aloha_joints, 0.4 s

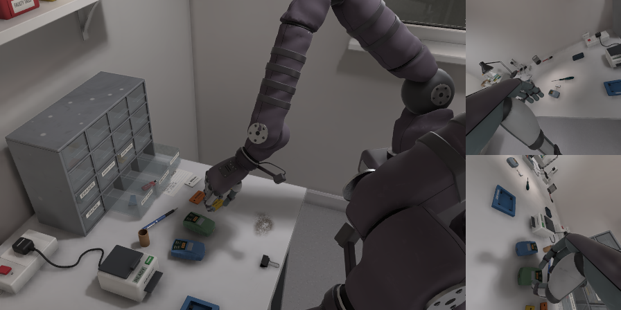R joints 3 37 6 121 36 -28 -76, 569 -203 859, 16 -25 -96, 92 39 6, 11, tips 15 22 139, 15 61 140, 7 35 79, -9 32 70, -22 31 62. L joints -33 13 -44 110 -7 21 -9, 581 356 1092, 0 0 -100, -100 0 0, 114, tips 15 24 137, 21 -109 141, 4 -109 141, -13 -110 136, -28 -111 118. Torso joints 579. Camera 682 563 1605, -15 -79 -60, -98 19 0
[-0.569, 0.224, -0.768, 1.924, -0.114, 0.360, -0.156, 1.00, 0.015, 0.024, 0.137, 0.021, -0.109, 0.141, 0.004, -0.109, 0.141, -0.013, -0.110, 0.136, -0.028, -0.111, 0.118, 0.056, 0.654, 0.105, 2.108, 0.631, -0.484, -1.322, 0.10, 0.015, 0.022, 0.139, 0.015, 0.061, 0.140, 0.007, 0.035, 0.079, -0.009, 0.032, 0.070, -0.022, 0.031, 0.062, 0.579]

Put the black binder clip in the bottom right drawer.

[-0.568, 0.225, -0.767, 1.924, -0.113, 0.359, -0.157, 1.00, 0.015, 0.024, 0.137, 0.021, -0.109, 0.141, 0.004, -0.109, 0.141, -0.013, -0.110, 0.136, -0.028, -0.111, 0.118, 0.085, 0.669, 0.237, 2.281, 0.402, -0.526, -1.361, 0.10, 0.015, 0.023, 0.139, 0.015, 0.061, 0.140, 0.007, 0.035, 0.080, -0.009, 0.032, 0.070, -0.022, 0.031, 0.062, 0.580]
